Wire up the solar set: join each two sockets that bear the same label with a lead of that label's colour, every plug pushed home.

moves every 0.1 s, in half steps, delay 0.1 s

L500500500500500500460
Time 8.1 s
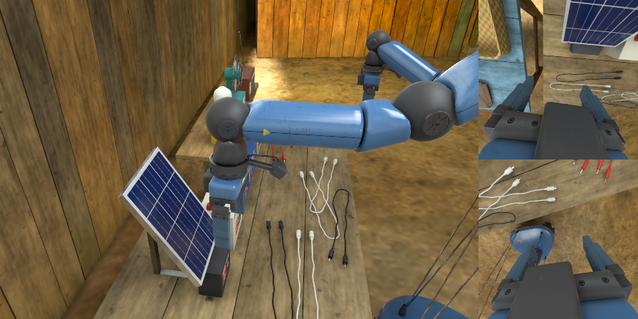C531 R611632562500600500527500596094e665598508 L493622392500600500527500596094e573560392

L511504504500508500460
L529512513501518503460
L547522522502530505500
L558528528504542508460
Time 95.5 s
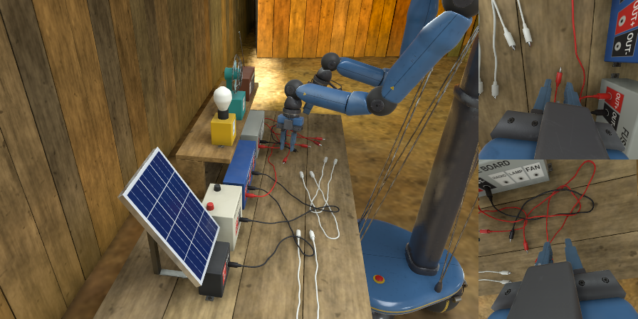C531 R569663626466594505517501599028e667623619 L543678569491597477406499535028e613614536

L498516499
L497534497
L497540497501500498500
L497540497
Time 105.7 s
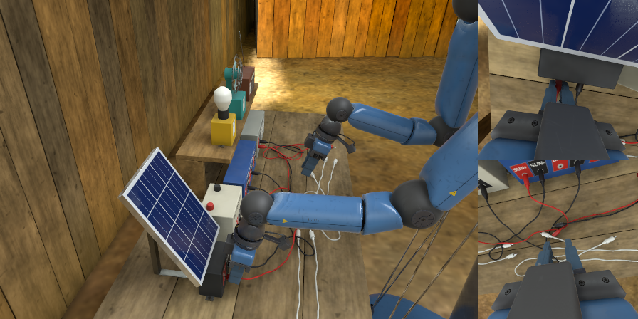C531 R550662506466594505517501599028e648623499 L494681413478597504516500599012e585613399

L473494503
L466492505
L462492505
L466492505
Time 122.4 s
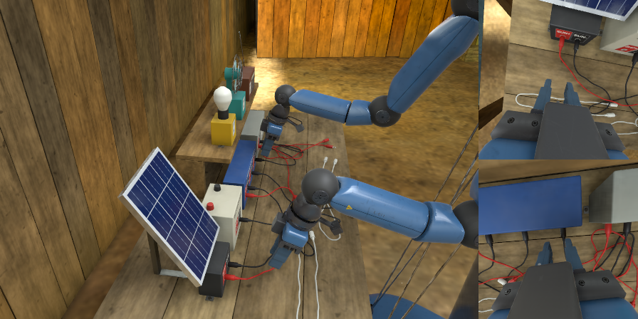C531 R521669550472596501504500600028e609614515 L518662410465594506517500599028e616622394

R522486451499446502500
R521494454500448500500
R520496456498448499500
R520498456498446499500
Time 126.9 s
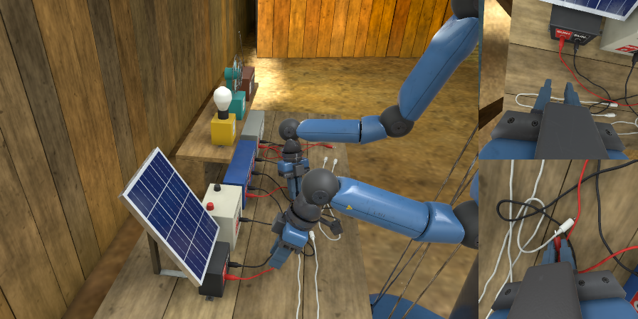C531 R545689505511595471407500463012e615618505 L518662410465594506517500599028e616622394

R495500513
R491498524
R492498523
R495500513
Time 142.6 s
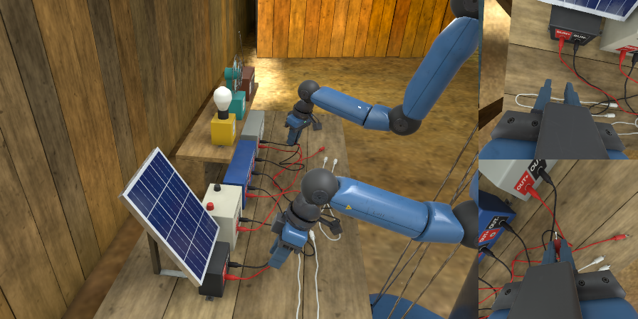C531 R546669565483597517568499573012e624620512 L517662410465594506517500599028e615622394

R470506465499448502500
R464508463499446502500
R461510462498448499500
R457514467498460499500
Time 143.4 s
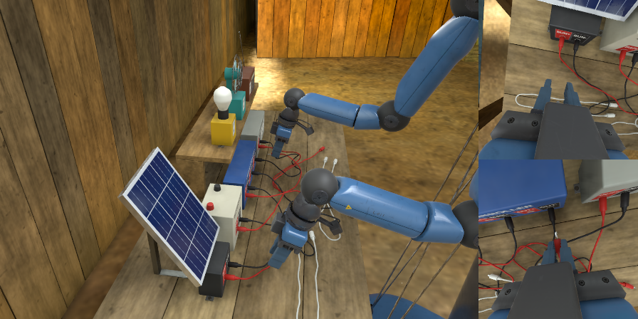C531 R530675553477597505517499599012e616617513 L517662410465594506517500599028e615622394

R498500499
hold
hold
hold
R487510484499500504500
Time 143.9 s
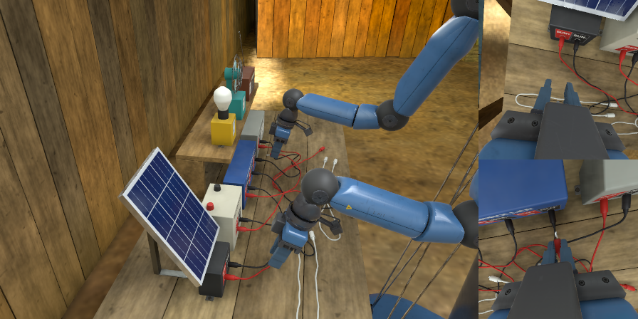C531 R530675553476597505517500598012e615617514 L518662410465594506517500599028e615622394

R474520467499498508500
R467524458502498511500
R463524461502500511500
R465516474501500509500
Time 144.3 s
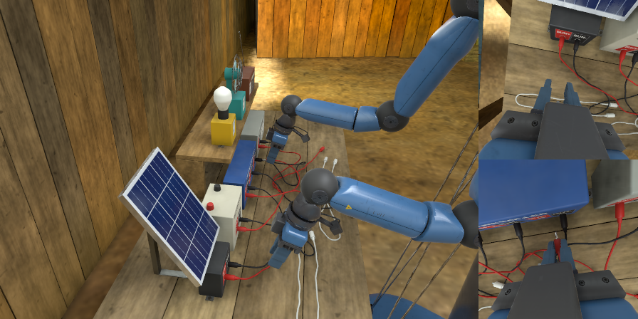C531 R525679547471596505516500599012e614617512 L517662410465594506517500599028e615622394

R470508489502500507500
R477502498500500504500
R482500502
R482500504
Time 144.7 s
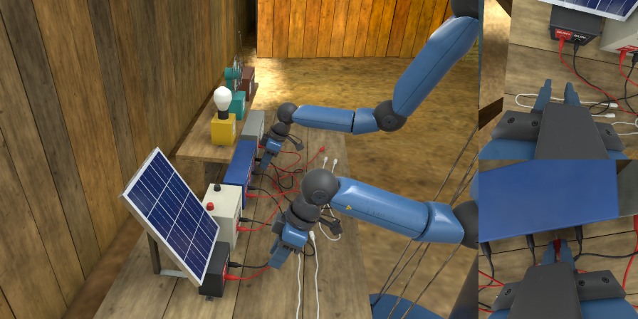C531 R518682544466594505517500599012e611616512 L517662410465594506517500599028e615622394

R480498503
R480498503
R486500503
hold
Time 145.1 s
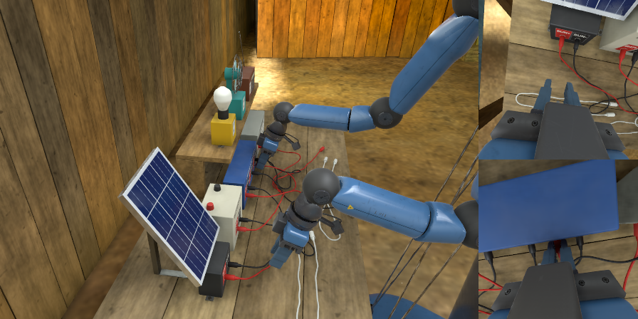C531 R515682544467594505517500599012e608614513 L518662410465594506517500599028e616622394

hold
R486498503
R475496504
R468494505
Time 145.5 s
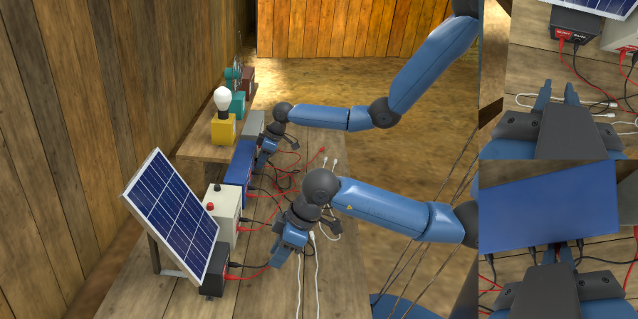C531 R515681544467594505517500599012e607614513 L518662410465594506517500599028e615622394

R466492506
R467494507
R470496506
R486498503
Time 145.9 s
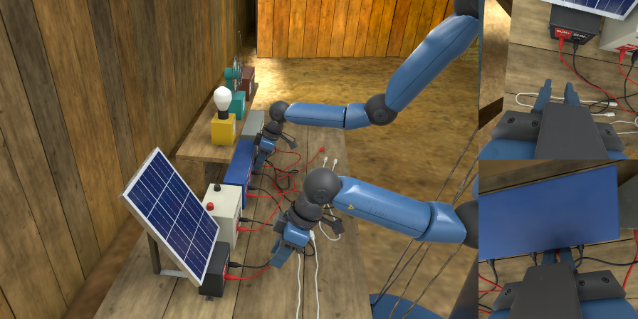C531 R514681545469595505517501599012e604612514 L518662410465593506517500599028e616622394

R502500501
R504500500
hold
hold
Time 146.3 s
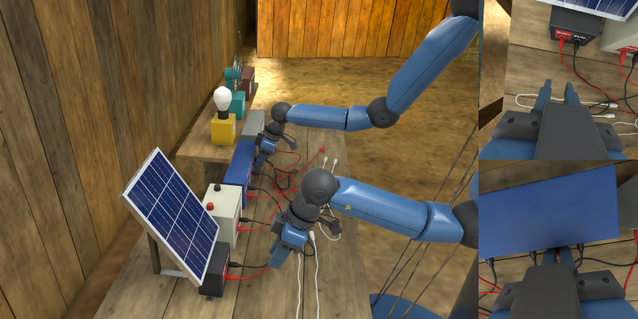C531 R514682545467594505516500599012e607614513 L517662410466594506517500599028e615622394

hold
B500500500
hold
hold
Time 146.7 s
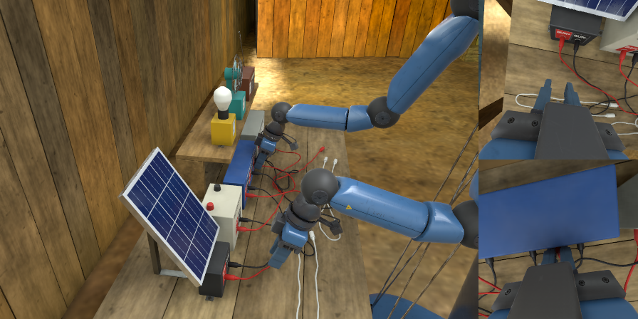C531 R514682545466594505517500599012e607614513 L517662410465594506517500599028e615622394

R500500500
R500498500
hold
hold
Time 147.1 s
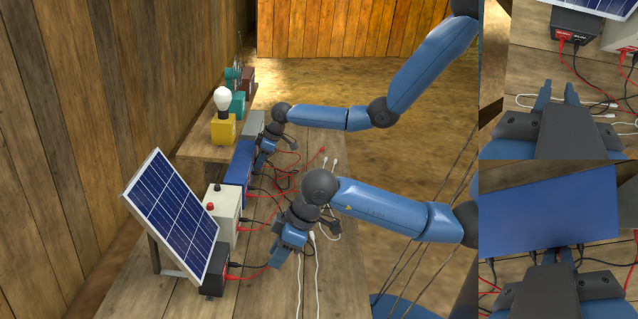C531 R514682545467594505516500599012e607614513 L517662410465594506517500599028e615622394

hold
R501498498500500500516
hold
hold
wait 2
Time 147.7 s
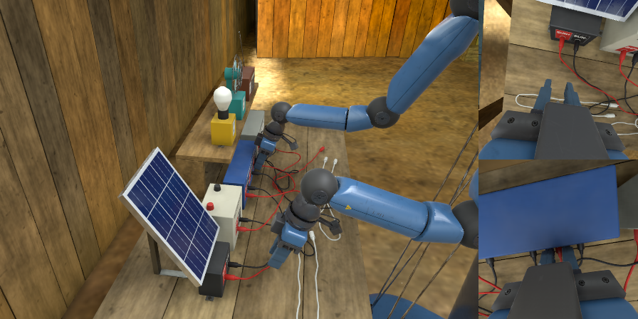C531 R513681544467594505516500599026e607614513 L517662410465594506517500599028e615622394

R506484500
R513458500
R536442501500512500500
R568436500500528500500
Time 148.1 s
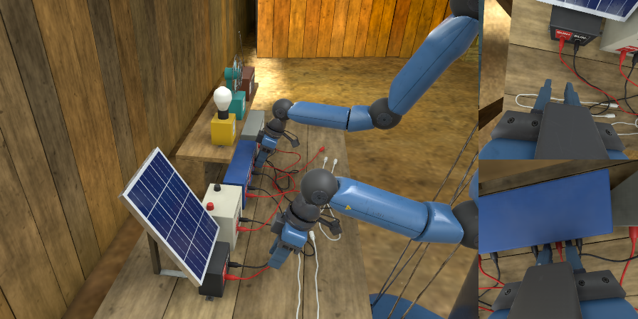C531 R515677544467594505516500599028e609615512 L517662410465594506517500599028e615622394

R590448499499542497500
R596470501499550497500
R594488505499554497500
R590498505500556496500
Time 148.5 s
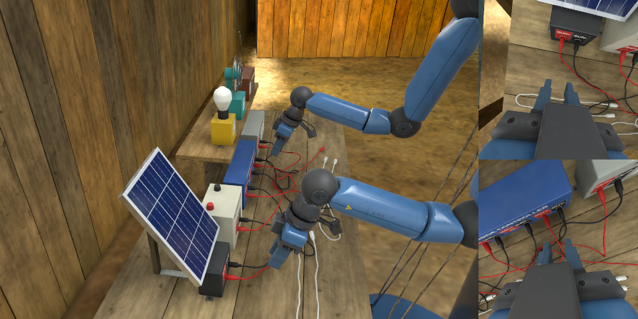C531 R532666544470594514544501590028e624620507 L517662410465594506517500599028e615622394

R584500510498556495500
R580502515497556497500
R577502522499556497500
R572502529499554497500
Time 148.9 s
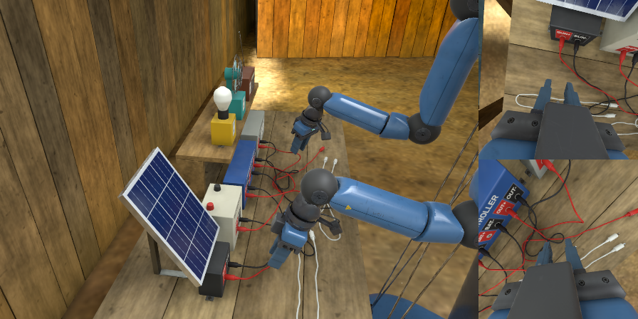C531 R551666547480595523577500563028e636622502 L517662410465594506517500599028e615622394

R565502539496554499500
R559502547496554499500
R552504555498554499500
R544504561498554499500
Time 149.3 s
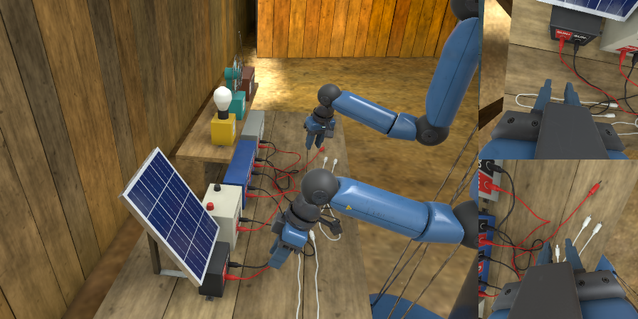C531 R566666555492596527597501526028e640623501 L517662410465594506517500599028e615622394

R539504568498554499500
R535504573498554499500
R533508578498554499500
R533514583498554499500
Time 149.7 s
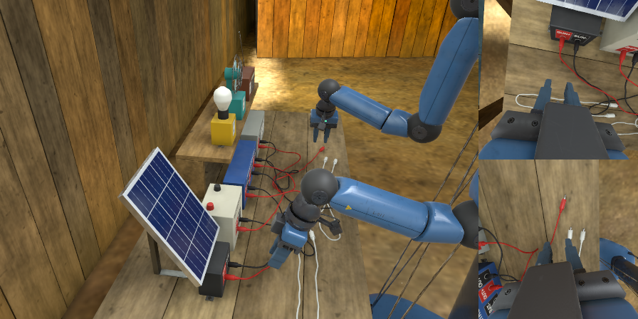C531 R575667570504596526599501484028e635622506 L517662410465594506517500599028e615622394

R531528573498548499500
R523544558497540501500
R515544533499526502500
R506530513502512501500
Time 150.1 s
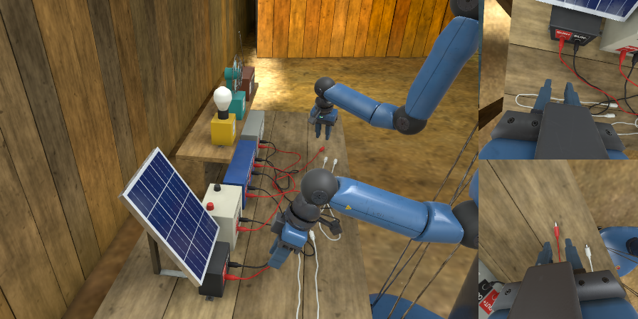C531 R582674586512597520586500449028e629620515 L517662410465594506517500599028e615622394

R500514500
R499504497
R499500497500498500500
hold
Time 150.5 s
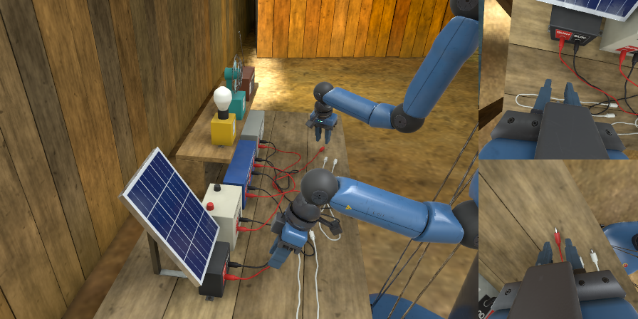C531 R582678588513597520583500444028e628620516 L517662410465594506517500599028e615622394

R500500500
hold
hold
R499516502
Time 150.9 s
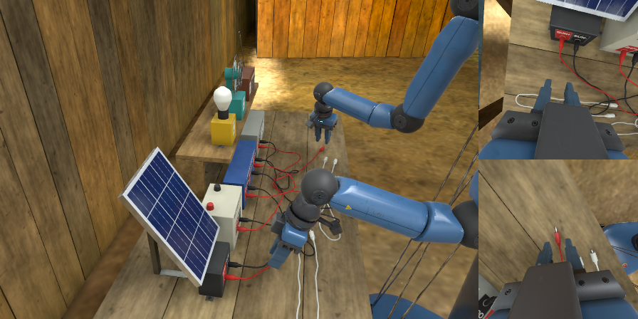C531 R582678588513597520583500445028e628620516 L517662410465594506517500599028e615622394

R499534504
R500540504
R500538504
R499530502
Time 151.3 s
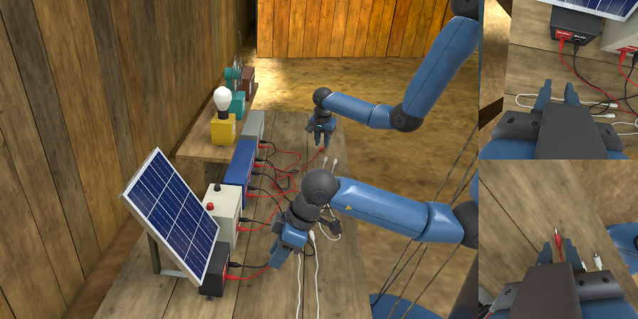C531 R582684588513597520583500445028e627619517 L517662410465594506517500599028e615622394

R500520500
R501510498
hold
hold
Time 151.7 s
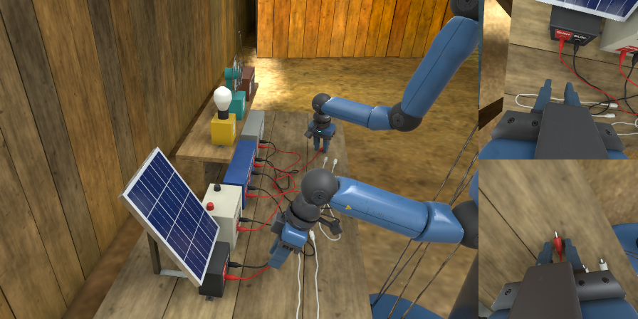C531 R582689589513597520583500445028e627619518 L517662410465594506517500599028e615622394

R500500500500500500472
hold
hold
hold
hold
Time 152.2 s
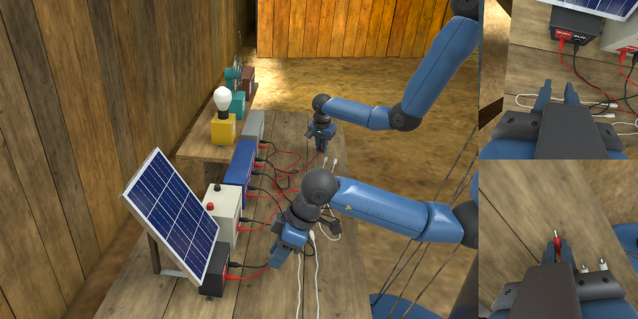C531 R582690588513597520583500445013e627619518 L517662410465594506517500599028e615622394

hold
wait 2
R500472500500496500500
R498444499500488500500
R490424492500472500500
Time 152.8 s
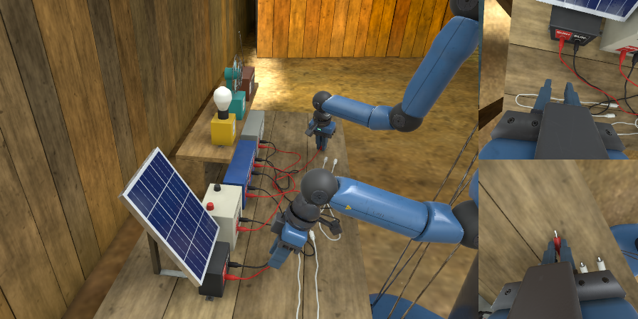C531 R582685589512597521585500447012e627619517 L517662410465594506517500599028e615622394

R480416480499456497500
R464430463499448497500
R452454452500446500500
R447476446500446500500
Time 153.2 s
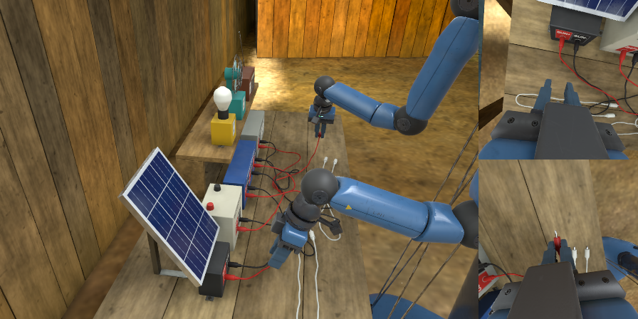C531 R576669583506597524598500478012e629620513 L517662410465594506517500599028e615622394

R448490445500446500500
R447498446498446499500
R449504447497446501500
R449504447499448502500
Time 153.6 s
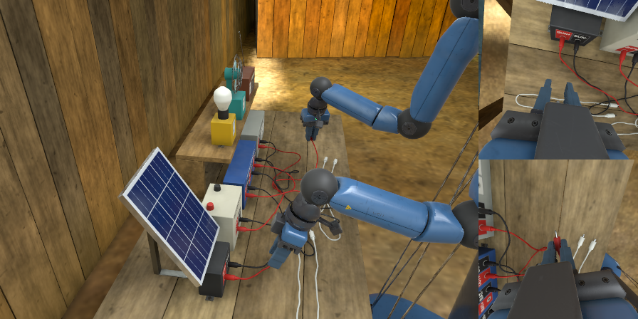C531 R564667570496597524598499520012e630621509 L517662410465594506517500599028e615622394

R451504448499448502500
R451504448500446500500
R450506445500446500500
R450506445500448500500
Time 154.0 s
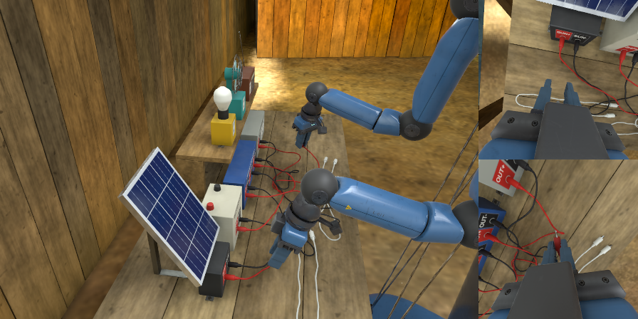C531 R553669558486597520581499558012e630621507 L517662410465594506517500599028e615622394

R448504445499448502500
R446504439497446501500
R444506437498446499500
R439506435500446500500
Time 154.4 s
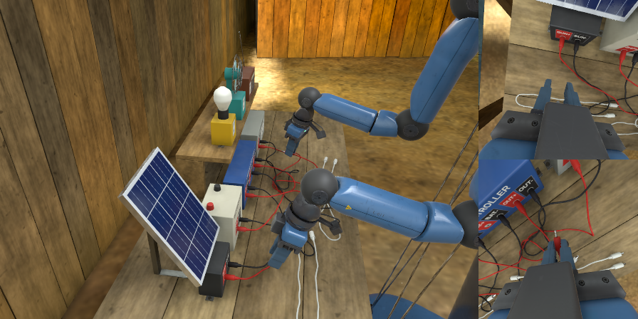C531 R541670545479597513551500586012e627621506 L517662410465594506517500599028e615622394

R433508435499450502500
R432514443500462500500
R435518457500476500500
R454514479499488502500
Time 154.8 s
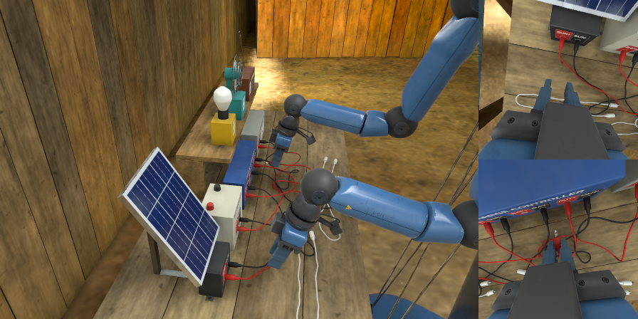C531 R527673532477597506520499598012e619619506 L517662410465594506517500599028e615622394

R475510497
hold
R501500503
hold
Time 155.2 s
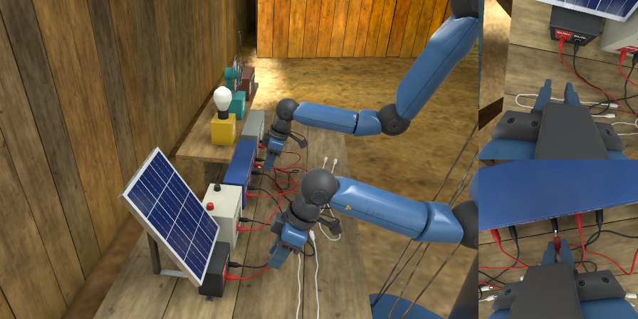C531 R522675530476597504516500599012e613617507 L517662410465594506517500599028e615622394

hold
hold
R495510483499500497500
R489520466
R484526458
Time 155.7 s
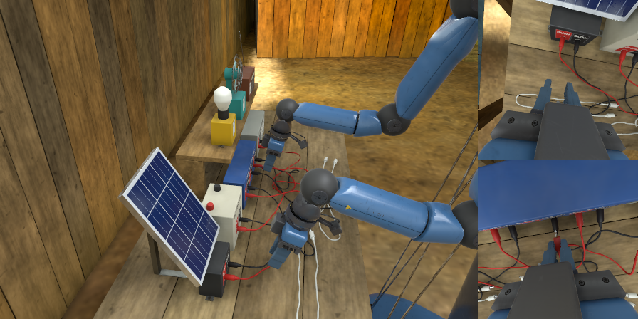C531 R521676529476597504517500599012e613617507 L517662410465594506517500599028e615622394

R482526457500502500500
R481516472
R479508488499500497500
R480504497
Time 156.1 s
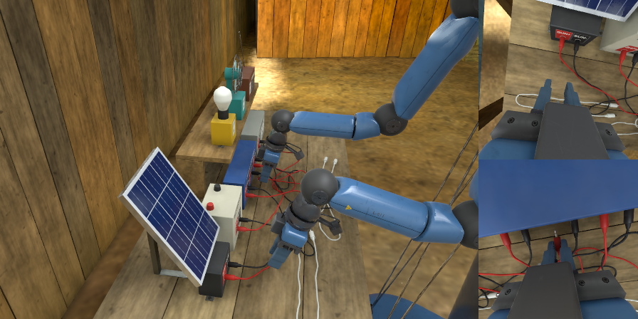C531 R517681521477597504517500598012e609616505 L517662410465594506517500599028e615622394

R482500502
R482498504
R480498503
R479498505
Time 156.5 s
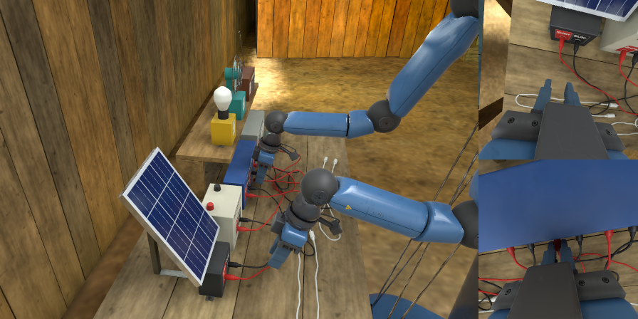C531 R514682521479598504517500599012e604614505 L517662410465594506517500599028e615622394

R481498506500500504500
hold
R495500502
hold
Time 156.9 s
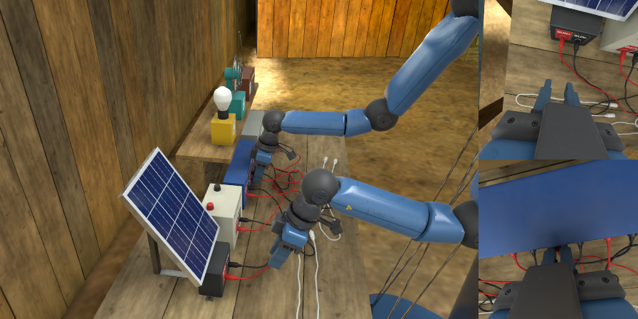C531 R512681521478598503517500599012e603613506 L517662410465594506517500599028e615622394

R489500502
R479496505
R472494507
R465494508
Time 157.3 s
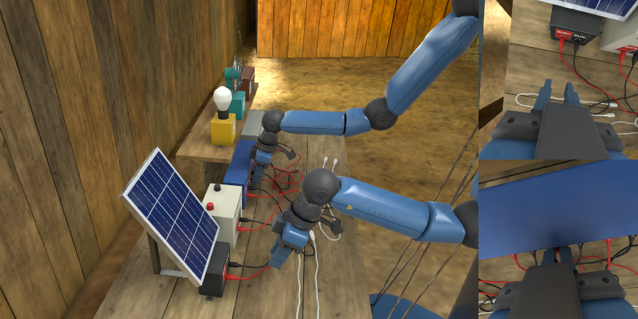C531 R512681521479598503517500599012e601612506 L518662410465594506517500599028e615622394

R466494506
R469494508
R481496506
R499498502
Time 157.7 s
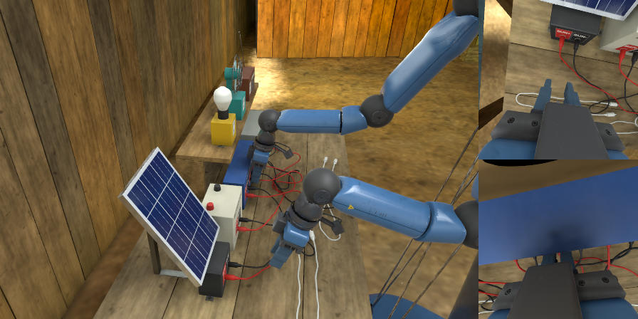C531 R510681521481598503517500599012e598610507 L518662410465593506517500599028e615622394

R506498500
hold
R504498500
hold
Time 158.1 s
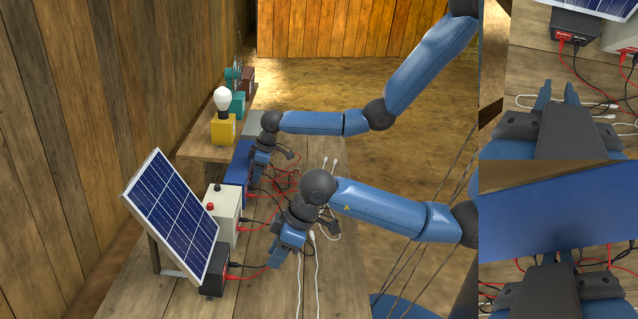C531 R510681521478598504517500599012e602613506 L517663410466594506517500599028e615622394

R502498501 B500500500
hold
hold
hold
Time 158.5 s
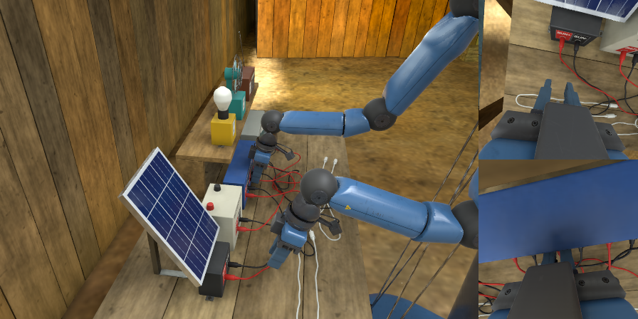C531 R510681521478597504517500599012e602612506 L517662410465594506517500599028e615622394

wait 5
R502498501500500500516
hold
hold
hold
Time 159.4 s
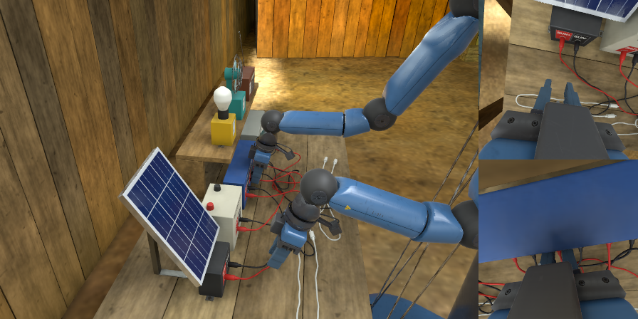C531 R511681521478597503517500599025e602612506 L517662410465594506517500599028e615622394

hold
hold
R501494498
R508472496
R519450494500496500500
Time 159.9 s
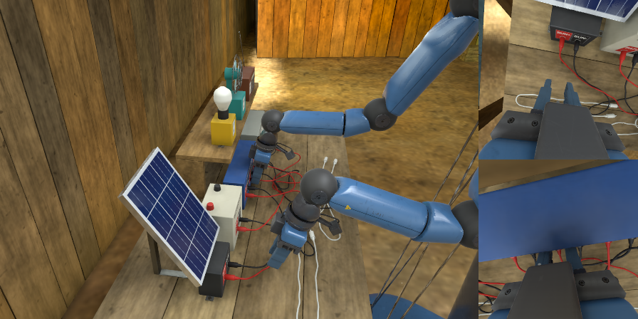C531 R511681521478597504517500599028e602613506 L517662410465594506517500599028e615622394

R533442485502484501500
R544446474501470503500
R547464466499458504500
R547482466499450504500
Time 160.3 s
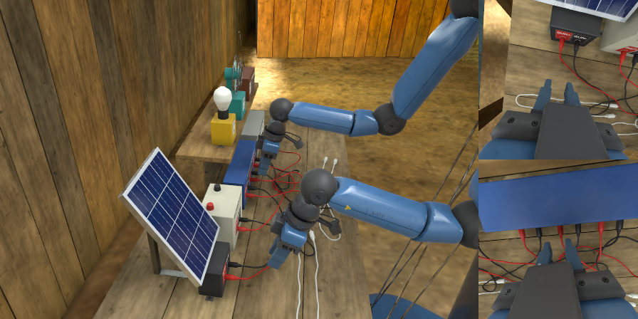C531 R517669518476597501505500600028e610616504 L517662410465594506517500599028e615622394

R544494467499448502500
R542500467499448502500
R540502466499450504500
R540502468499450504500
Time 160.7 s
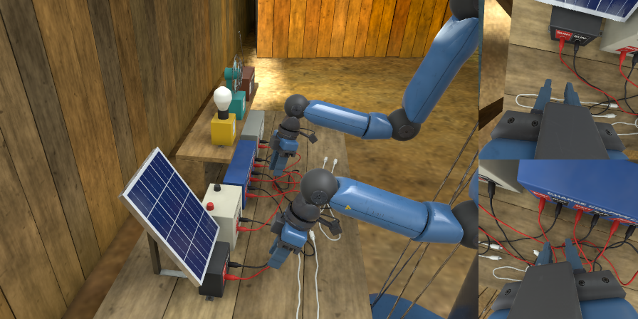C531 R528667510475597491466500594028e620620503 L517662410465594506517500599028e615622394

R542506468497450501500
R544510467497450501500
R544516467497450503500
R542524468497452503500
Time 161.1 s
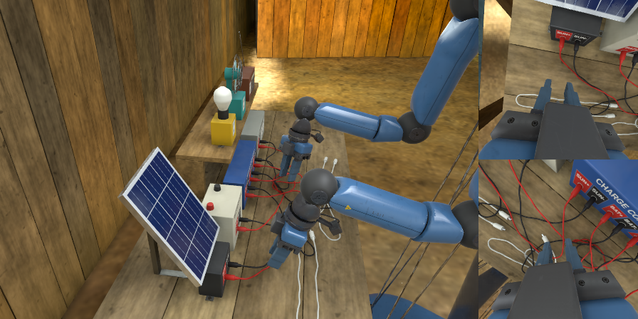C531 R537668503479596481433500574028e628621501 L517662410465594506517500599028e615622394

R532536478497460501500
R517540487497470501500
R507532494
R503518499500496500500
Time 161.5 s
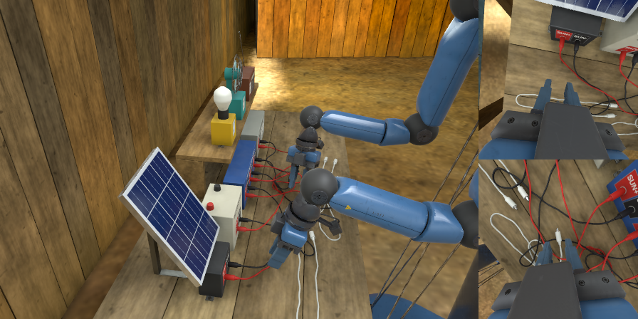C531 R544675498484595473413500550028e632622501 L517662410465594506517500599028e615622394

R502508501
hold
hold
hold
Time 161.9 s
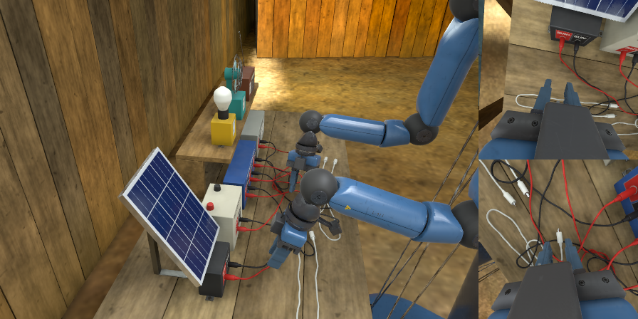C531 R544678498485595473412500548028e632622501 L517662410465594506517500599028e615622394

hold
R496512499508502495500
R493526495516504491500
R493534495517506489500
R495538496516504491500
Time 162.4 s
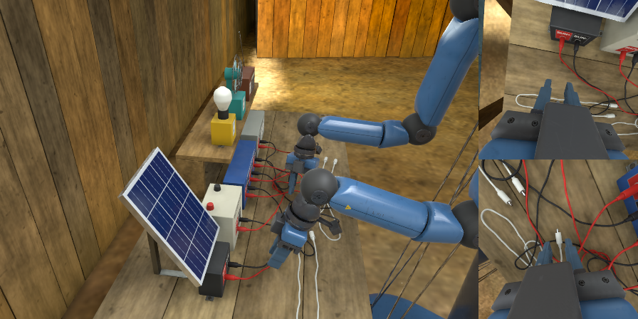C531 R543681497488597479413500549028e630622500 L517662410465594506517500599028e615622394

R498534499510502495500
R500524500
R500512500
hold
